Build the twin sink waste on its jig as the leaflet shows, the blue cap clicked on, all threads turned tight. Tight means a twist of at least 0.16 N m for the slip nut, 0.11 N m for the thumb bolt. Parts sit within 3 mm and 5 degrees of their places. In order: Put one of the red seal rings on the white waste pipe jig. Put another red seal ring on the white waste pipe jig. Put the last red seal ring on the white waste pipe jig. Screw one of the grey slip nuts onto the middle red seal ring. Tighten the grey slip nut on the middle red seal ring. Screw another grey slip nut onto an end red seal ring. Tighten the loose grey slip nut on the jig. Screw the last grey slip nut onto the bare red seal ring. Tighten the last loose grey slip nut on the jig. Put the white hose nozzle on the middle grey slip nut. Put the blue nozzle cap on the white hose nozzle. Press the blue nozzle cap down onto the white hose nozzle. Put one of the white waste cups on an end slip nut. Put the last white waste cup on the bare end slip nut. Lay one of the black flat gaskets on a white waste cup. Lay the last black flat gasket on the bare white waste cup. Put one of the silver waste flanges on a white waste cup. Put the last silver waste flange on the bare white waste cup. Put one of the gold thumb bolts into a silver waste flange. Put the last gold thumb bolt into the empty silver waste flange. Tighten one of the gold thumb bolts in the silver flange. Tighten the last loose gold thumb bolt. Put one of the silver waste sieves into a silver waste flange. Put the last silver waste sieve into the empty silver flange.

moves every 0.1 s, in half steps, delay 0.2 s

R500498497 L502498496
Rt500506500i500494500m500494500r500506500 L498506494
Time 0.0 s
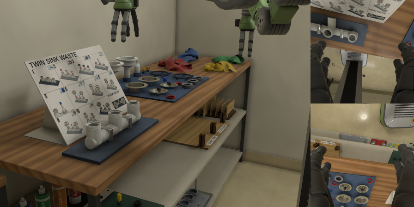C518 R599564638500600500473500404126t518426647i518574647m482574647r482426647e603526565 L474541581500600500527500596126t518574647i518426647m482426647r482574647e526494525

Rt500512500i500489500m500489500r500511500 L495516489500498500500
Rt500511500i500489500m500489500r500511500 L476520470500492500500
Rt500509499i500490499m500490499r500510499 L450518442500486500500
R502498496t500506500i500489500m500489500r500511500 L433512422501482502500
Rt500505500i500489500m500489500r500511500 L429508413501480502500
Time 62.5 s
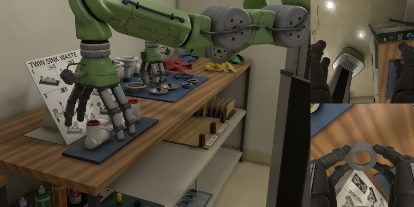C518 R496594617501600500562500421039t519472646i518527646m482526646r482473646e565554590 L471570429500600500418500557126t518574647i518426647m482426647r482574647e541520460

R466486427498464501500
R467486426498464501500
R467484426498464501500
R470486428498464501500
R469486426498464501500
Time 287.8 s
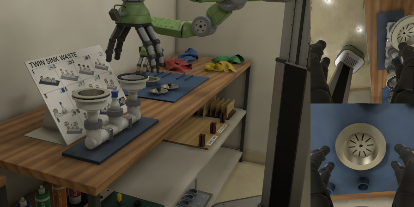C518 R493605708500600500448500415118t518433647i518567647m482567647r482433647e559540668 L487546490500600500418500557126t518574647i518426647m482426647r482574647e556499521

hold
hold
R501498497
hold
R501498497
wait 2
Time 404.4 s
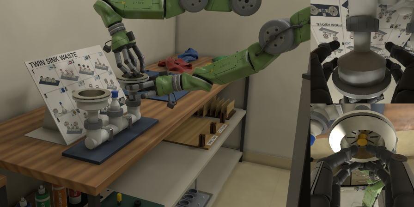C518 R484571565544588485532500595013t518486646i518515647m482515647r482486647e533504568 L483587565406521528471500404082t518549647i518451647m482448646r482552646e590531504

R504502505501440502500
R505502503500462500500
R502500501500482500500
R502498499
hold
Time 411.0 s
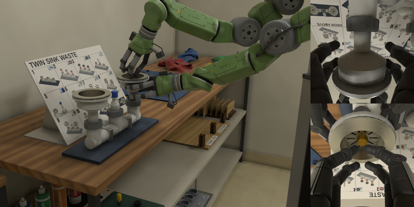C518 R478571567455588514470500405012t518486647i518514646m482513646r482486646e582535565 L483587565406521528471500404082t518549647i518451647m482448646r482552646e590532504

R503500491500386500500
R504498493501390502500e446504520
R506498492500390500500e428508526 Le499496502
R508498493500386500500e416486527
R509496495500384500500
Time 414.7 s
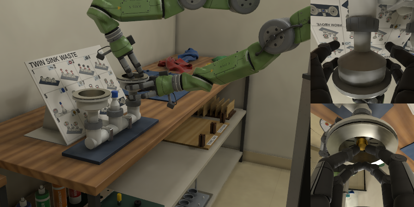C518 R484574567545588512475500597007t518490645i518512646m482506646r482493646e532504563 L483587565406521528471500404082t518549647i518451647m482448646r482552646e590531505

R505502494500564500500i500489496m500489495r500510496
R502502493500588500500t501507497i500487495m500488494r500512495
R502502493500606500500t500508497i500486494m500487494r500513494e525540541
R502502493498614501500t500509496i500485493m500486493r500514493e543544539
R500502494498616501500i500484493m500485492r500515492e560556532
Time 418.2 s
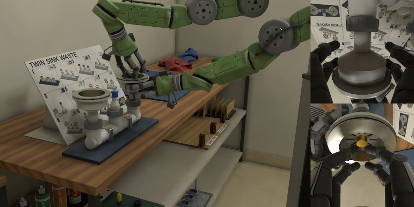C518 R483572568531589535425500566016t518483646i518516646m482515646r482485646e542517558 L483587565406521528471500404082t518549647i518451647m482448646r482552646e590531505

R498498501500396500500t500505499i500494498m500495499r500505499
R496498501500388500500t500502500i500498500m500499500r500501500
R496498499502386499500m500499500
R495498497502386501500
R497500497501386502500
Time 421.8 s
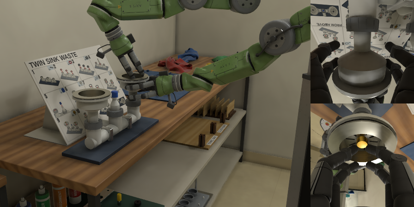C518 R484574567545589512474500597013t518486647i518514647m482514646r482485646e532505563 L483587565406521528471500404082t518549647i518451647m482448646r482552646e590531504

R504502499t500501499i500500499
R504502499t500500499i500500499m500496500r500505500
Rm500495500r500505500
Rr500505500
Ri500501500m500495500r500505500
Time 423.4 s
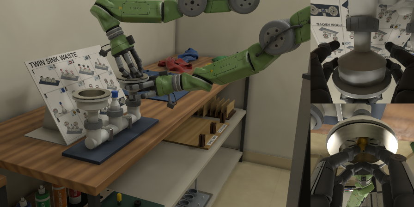C518 R483574564540589477550500587006t518490646i518512646m482506646r482495646e537516572 L483587565406521528471500404082t518549647i518451647m482449646r482552646e590531504

R498502494498616499500i500481491m500482491r500518491
R497502497498616499500t501512494i500479490m500481490r500519490
R495502497498616501500t501513493i500478489m500480489r500520489
R496502499500614500500t501514493i500477488m500479488r500521488
R498502501498608501500i500476487m500478487r500522487
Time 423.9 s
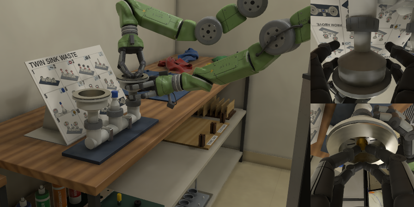C518 R481574563499589454600500497006t518491646i518513646m482505646r482495646e556542575 L483587565406521528471500404082t518549647i518451647m482448646r482552646e590531504

R499502502498608501500t500515492i500474487m500477486r500523486
R497502503498614501500t500516492i500473486m500476486r500524486
R497502505498616501500t500517491i500472485m500475485r500525485
R499502504498616501500t500518491i500471484m500474484r500526484
R502502506501616502500t500518490i500470483m500473483r500527483
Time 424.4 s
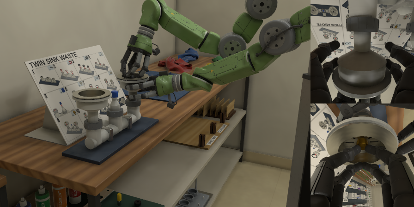C518 R478574565459589478549500413006t518491645i518513646m482505645r482495645e575550568 L483587565406521528471499404082t518549647i518451647m482448646r482552646e590531504

R502502506501616502500t500519489i500469482m500472482r500528482
R504502505501616502500t500520489i500468481m500471481r500529481
R504502507500616500500t500521488i500467480m500470480r500530480
R506502507500616500500i500465479m500469479r500531479
R507502504501618502500t500522487i500464478m500468478r500532478
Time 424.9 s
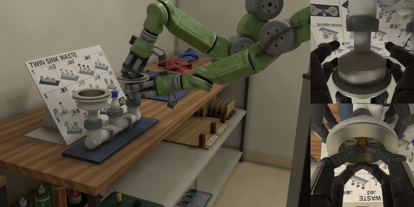C518 R479574568461588525447501415006t518491645i518513646m482505645r482495645e571549562 L483587565406521528471499404082t518549647i518451647m482448646r482552646e590531504

R509502503501618502500t500523486i500464477m500467477r500533477
R511502501501616502500t500524486i500463476m500466476r500534476
R510502499502616499500t500525485i500462475m500465475r500535475
R508502500500616500500i500461474m500464474r500536474
R512502498501610502500t501527484i500460473m500464473r500536473
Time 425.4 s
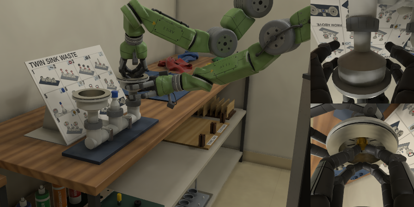C518 R481574569498588547400500496006t518491645i518513646m482505645r482495645e554541557 L483587565406521528471499404082t518549647i518451647m482448646r482552647e590531504

R512502498502598501500t501527483i500460472m500463472r500537472
R508500498502560499500t500522487i500466479m500470479r500530479
R506498498500524500500t500508496i500484492m500489493r500511493
R506492498t500496500i500501499m500508500r500492500
R506484498501500502500t500493501i500505500m500511501r500488501
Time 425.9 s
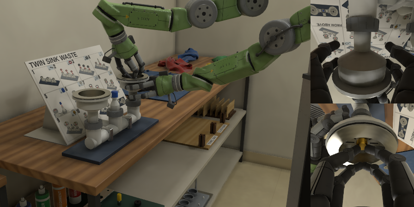C518 R483574568534588532431500572006t518490645i518512646m482505645r482495645e538517558 L483587565406521528471499404082t518549647i518451647m482448646r482552646e590531504

R504482499501482502500t500492502m500510502
R502484501502460499500t500495501
R501490502502434499500t500499500
R498496501500412500500t500502500i500500501m500499501r500500501
R498498501500398500500t500503499i500497499m500497499r500503499
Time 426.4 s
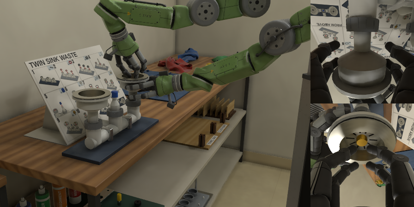C518 R483571569527588538418500558018t518483647i518516646m482516646r482484646e544519557 L483587565406521528471500404082t518549647i518451647m482448646r482552646e590532504

R496498501500390500500t500510496i500485494m500485494r500515494
R496498499502388499500t500501500i500499500m500498500r500501500
R495500497502388499500t500506498i500491497m500490496r500509497
R494498495501388502500t500496502i500506503m500507503r500494503
R496498495501386502500
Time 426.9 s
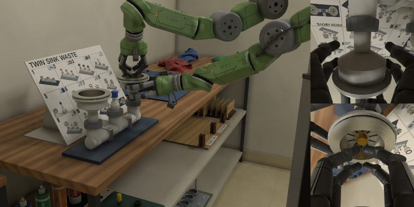C518 R480571569483588543407500463005t518489645i518510644m482508645r482490644e567533560 L483587565406521528471500404082t518549647i518451647m482448646r482552646e590532504

R498498494500386500500
R500498492500386500500
R500498492500386500500
R502500491500386500500
R503500491500388500500
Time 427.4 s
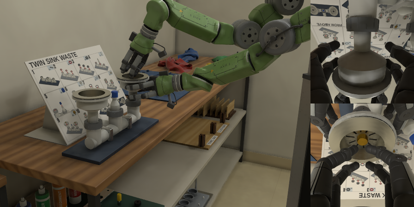C518 R478571567454589506487500401012t518486646i518514646m482514647r482486646e581537566 L483587565406521528471500404082t518549647i518451647m482448646r482552646e590531504

R505498490499390502500
R506498492498388501500e435496526
R507498496500386500500e417488529 Le498500501
R507498496500396500500e420468524
R507496496501410502500
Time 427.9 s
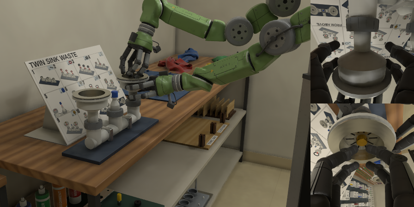C518 R479572563472588463579500439013t518486646i518514646m482514647r482486646e568535572 L483587565406521528471500404082t518549647i518451647m482448646r482552646e590532504

R507500496501430502500
R508500498500452500500
R506500498500474500500
hold
R504498499502498501500
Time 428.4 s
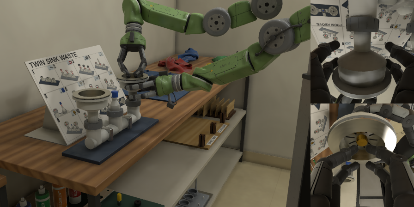C518 R481572563501588452600500500013t518486646i518514646m482514647r482486646e555526575 L483587565406521528471500404082t518549647i518451647m482448646r482552646e590531504

R504498499
R504498499500500500500
R501504498
R501510498
R503512497
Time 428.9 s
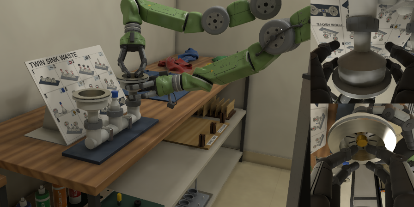C518 R481572563501588453600500503013t518486646i518514646m482514647r482486646e555526575 L483587565406521528471500404082t518549647i518451647m482448646r482552646e590531504

R504508499i500499500m500499500
R504506499t500504500i500496500m500495500r500504500
R504504499m500499500
Rt500504500i500501500r500504500
Rt500498500r500504500
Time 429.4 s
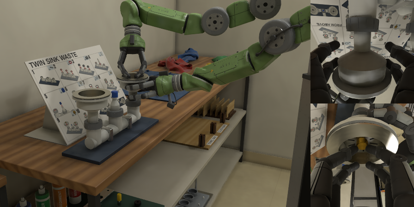C518 R481574562501588453600500503010t518487646i518513647m482513647r482488646e555527575 L483587565406521528471500404082t518549647i518451647m482449646r482552646e590531504

Rr500504500
Rr500504500
Rt500501499i500498499m500498499r500502499
Rt500506498i500491497m500491497r500507497
R504502499502506499500i500492497r500506497
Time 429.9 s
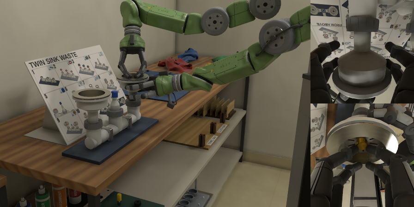C518 R481574563501588453600500503012t518486646i518514646m482514646r482493646e555527575 L483587565406521529471500404082t518549647i518451647m482449646r482552646e590531504

R502502499502514499500
R499502498500532500500t500504499i500492498m500494498r500504498
R499502498501552502500t500505498i500491497m500493497r500506497
R500504500501574502500t500506498i500489496m500492497r500507497
R498504501500592500500i500488495m500491496r500508496e566556482
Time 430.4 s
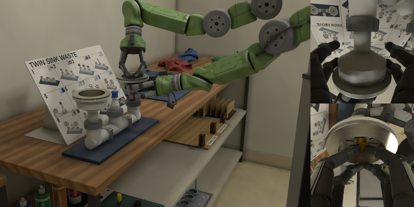C518 R480574563493588454599500486006t518490645i518513646m482509645r482496645e561531574 L483587565406521528471500404082t518549647i518451647m482449646r482552646e590531504

R497504503498600501500t501507497i500487494m500490495r500509495
R497504503498606501500t501508497i500485494m500489495r500511495
R499504504500608500500t501509496i500484493m500488494r500512494
R499504504500608500500t501510495i500483492m500487493r500513493
R502504506499608502500t501511495i500481492m500485493r500514493
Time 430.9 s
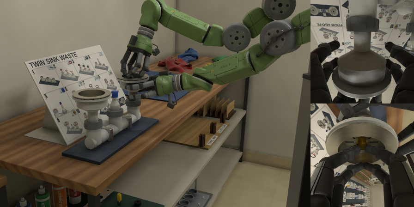C518 R478574564460589476552500415006t518490645i518512646m482508645r482497644e578542568 L483587565406521528471499404082t518549647i518451647m482448646r482552646e590532504

R502504506499606502500t500512494i500480490m500484492r500515491
R504504505500598500500
R504504505500586500500t500513493i500478489m500482491r500517490
R503500503501560502500t501511495i500481491m500485493r500514493
R504498501501528502500t501504498i500491496m500495498r500502498
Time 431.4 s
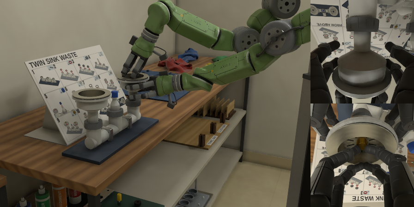C518 R478575567457588518462500407006t517490645i518512646m482508644r482497644e577543564 L483587565406521529471500404082t518549647i518451647m482448646r482552647e590532504

R504494501t501496501i500501500m500505502r500490502
R504488501t501493501i500504500m500508502r500487502
R502482499502490499500t501492501i500505501m500508502r500489502
R501484498502470499500t500496501
R503490495500448500500
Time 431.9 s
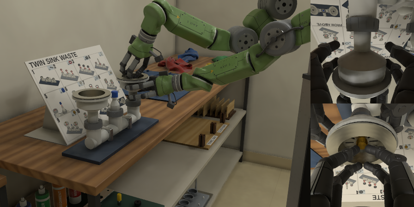C518 R478573568460588525446500416013t518485646i518514646m482513646r482488646e576542563 L483587565406521529471500404082t518549647i518451647m482448646r482552646e591532504

R503494495500430500500i500499500m500499500
R500496494500416500500t500503499i500496499m500496499r500503499
R502498493500408500500t500509496i500487495m500487495r500512495
R502500493500406500500t500504499i500495499m500496499r500504499
R504500493500404500500t500507497i500490496m500490496r500510496
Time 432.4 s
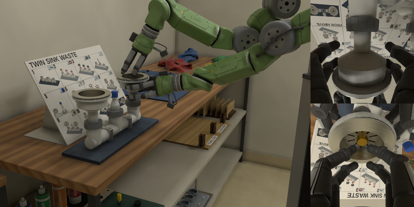C518 R478571566453588499503500400014t518485646i518514646m482514646r482485646e580542567 L483587565406521528471500404082t518549647i518451647m482448646r482552646e591532504

R504498493500404500500t500496502i500506503m500507503r500494503
R507498494500404500500r500494503
R507498496500410500500
R507498496501422502500
R505500496501440502500
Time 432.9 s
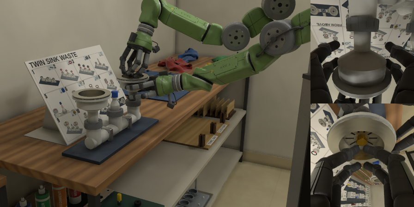C518 R479572563472589463579500439010t518486646i518512646m482513646r482487646e568537572 L483587565406521528471500404082t518549647i518451647m482448646r482552646e591532504

R506502498500458500500
R506500498500476500500
hold
hold
R502500499
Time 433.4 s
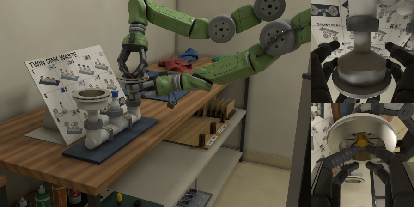C518 R480572563489588454597500477013t518485646i518514647m482514647r482486647e561533574 L483587565406521528471500404082t518549647i518451647m482448646r482552646e591532504

R502506499
R502510499
R502510499
R502506499t500502500i500497500m500497500r500503500
R504504499t500504500i500494500m500495500r500505500
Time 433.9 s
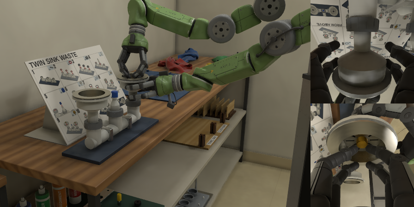C518 R480574563489588454597500477013t518485646i518514647m482514647r482486647e561533574 L483587565406521528471500404082t518549647i518451647m482449646r482552646e591532504

Rt500505500m500495500
Rt500505500i500494499m500495500r500505500
Rt500505500i500493499m500495500r500505500
R501504498t500505500i500492499m500495500r500505500
Rt501503500
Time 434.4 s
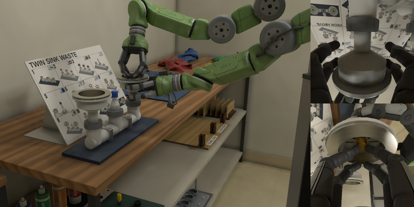C518 R480574563489588454597500476007t518490647i518512648m482508647r482491647e561533574 L483587565406521528471500404082t518549647i518451647m482448646r482552646e590532504

R501504498500498500500t501507497i500487495m500491496r500509496
R501506498t500519489i500470483m500474484r500526484
Rt500530480i500457468m500461470r500539470
R503506497500502500500t500532477i500453463m500459466r500541466
R501506498500506500500t500532478i500453464m500460467r500540467
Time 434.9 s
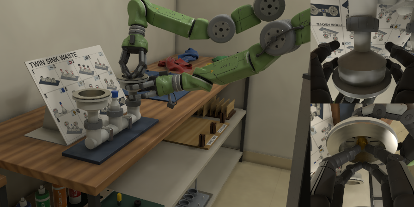C518 R480574563489588454597500477005t518491647i518512648m482505646r482495646e561533574 L483587565406521528471500404082t518549647i518451647m482449646r482552646e590532504

R501504498500510500500r500540468
R501504498501522502500m500460468
R499504498501534502500
R500504500499546502500
R500504500499556502500
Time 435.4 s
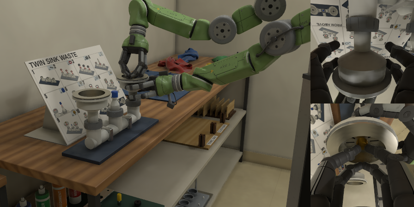C518 R480574563484589457594500465005t518491647i518512648m482504645r482495645e564535573 L483587565406521528471500404082t518549647i518451647m482449646r482552646e590532504

R498504501500562500500
R498504501500562500500
R499504502501562502500
R501504502501562502500
R501504502501562502500
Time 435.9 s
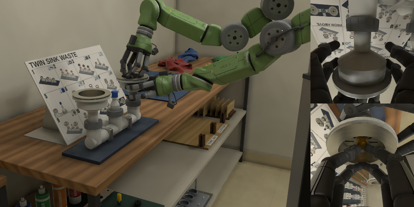C518 R479574564464589470564500423005t518491647i518512648m482504645r482495645e575541569 L483587565406521529471500404082t518549647i518451647m482449646r482552647e590532504

R499504502501562502500
R499504504501562502500
R499504504501564502500
R501504504501564502500
R501504504501560502500
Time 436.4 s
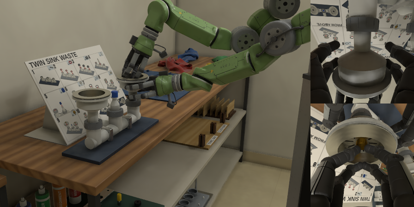C518 R478574565454589494513500401005t516490647i518511648m482504645r482495645e580543566 L483587565407521529470500404082t518549647i518451647m482448646r482552647e590532504

R501504504502550501500
R501502504502536501500t503533478i500456466m500461469r500539469
R501502504501520502500t503526484i500465477m500470479r500530479
R501498502t503509494i500487492m500492494r500508494
R502492501t503496499i500504499m500510501r500490501
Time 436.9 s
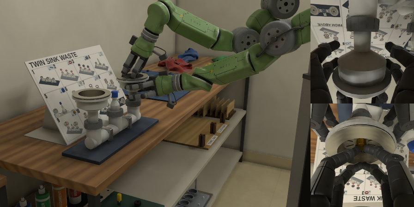C518 R478574567455588513471500404005t515490647i518511647m482504645r482495645e579544565 L483587565407521530470500405082t518549647i518451647m482448646r482552647e590532504

R502486501502500501500t503494500i500506500m500511502r500489502
R504482499502482501500t502492501i500506501m500510502r500490502
R503486495500462500500t501496501i500504501
R503492495499438498500t500499500
R502498493500420500500t500503500i500498500m500499500r500501500
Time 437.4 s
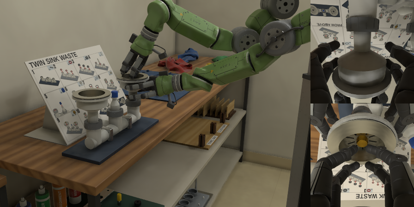C518 R478572567454588510479500402017t519483647i518516647m482515647r482485647e580543565 L483587565406521529471500404082t518549647i518451647m482448646r482552647e591532504

R502500493500408500500t500505499i500493498m500493498r500507498
R505498494500404500500t500502500i500498500m500498500r500502500
R505498494500412500500
R505500494501426502500
R505500494501444502500
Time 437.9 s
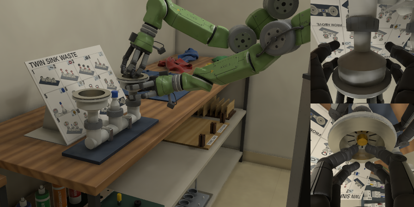C518 R478572564461589475554500416011t519486646i518513646m482513646r482487646e574541570 L483587565406521528471500404082t518549647i518451647m482448646r482552647e591532504

R505502496500462500500m500501500r500499500
R504500499500480500500
hold
R504498499
hold
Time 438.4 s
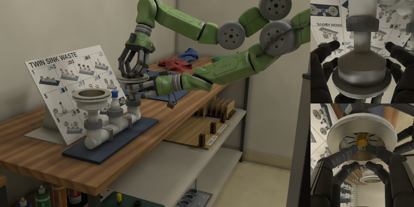C518 R479572563473588462581500442012t519486647i518514647m482514647r482486647e569538572 L483587565406521528471500404082t518549647i518451647m482448646r482552647e591532504

R504500499
R504504499
R504510499
R504510499
R501506498t500503500i500497500m500497500r500503500
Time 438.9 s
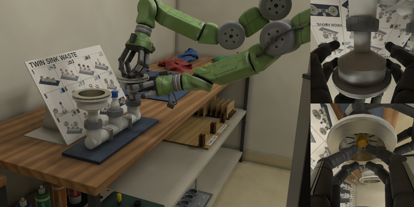C518 R479573563473588462581500442012t519486647i518514647m482514647r482486647e570539572 L483587565406521528471500404082t518549647i518451647m482448646r482552647e591532504

Rt500505500i500495500m500495500r500505500
Rt500505500i500499500
R504502499t500500499m500495500r500505500
Rt500499499m500495500r500505500
Rm500495500r500505500
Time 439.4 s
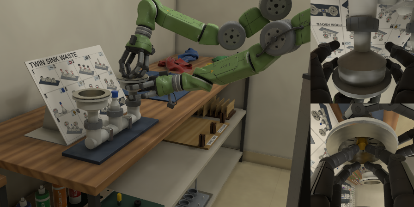C518 R479574563472588462581500442009t519489647i518513647m482510647r482490647e570539572 L483587565406521528471500404082t518549647i518451647m482448646r482552647e591532504

Rt500507497i500490496m500492496r500508496
Rt500519491i500473486m500476485r500524485
Rt500529484i500460473m500463472r500537472
Rt500530481i500457468m500461468r500539468
R501502498500502500500t500530481r500538469
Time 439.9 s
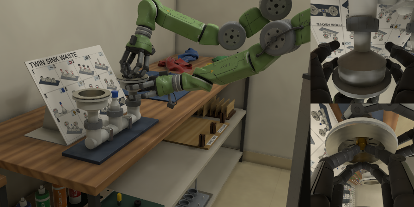C518 R479574563472588462581500442006t518490646i518512646m482505645r482495645e570539572 L483587565406521528471500404082t518549647i518451647m482448646r482552647e590532504

R501500498500508500500m500462470r500538470
R502500499500514500500
R500502500500528500500
R500500500500544500500
R501500502501558502500
R499500502501566502500
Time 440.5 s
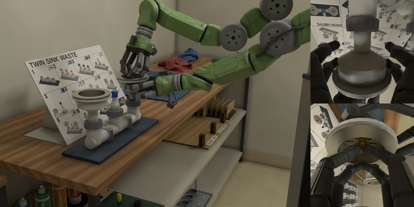C518 R479575564468588467571500430006t517490646i518512646m482504645r482495645e573541570 L483587565407521529471500404082t518549647i518451647m482449646r482552647e591532504

R499502502501568502500
R497502503501566502500
R497502503501556502500t502529482i500459471m500463472r500537472
R497504505501542502500t501518488i500465476m500466475r500534475
R499504502502524501500t501511493i500474484m500475483r500525483
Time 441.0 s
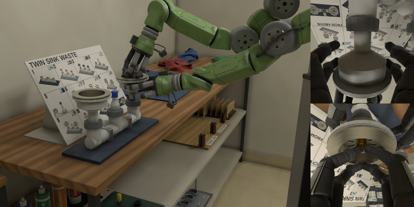C518 R479574565455589489522499402000t518499642i518508644m482505645r482495645e580543567 L483587565407521529470500405082t518549647i518451647m482448646r482552647e590532504

R499502502t500497501i500492496m500495496r500505496
R499496502t500487504i500507502m500510501r500490501
R499488502501496504500t500487504i500510503m500511502r500489502
R499484498501476502500i500510503
R503486495500454500500t500498501i500503501m500503501r500497501
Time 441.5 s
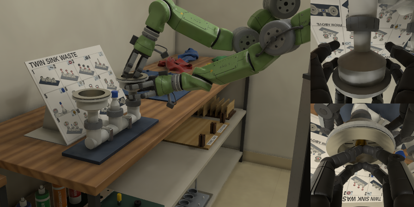C518 R478574566454589497507500400003t518490644i518510645m482509645r482491645e580543567 L483587565406521529471500404082t518549647i518451647m482448646r482552647e590532504

R505492494501442502500
R505496494501438502500
R505500494500430500500
R505500496500424500500i500499500e457476517
R505502496500438500500
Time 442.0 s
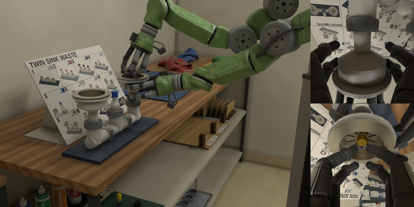C518 R478572564458588479546500411014t518486646i518515647m482514646r482486646e577542568 L483587565406521528471500404082t518549647i518451647m482448646r482552647e591532504

R503502497500460500500
R504500499500482500500
R504496499
hold
hold
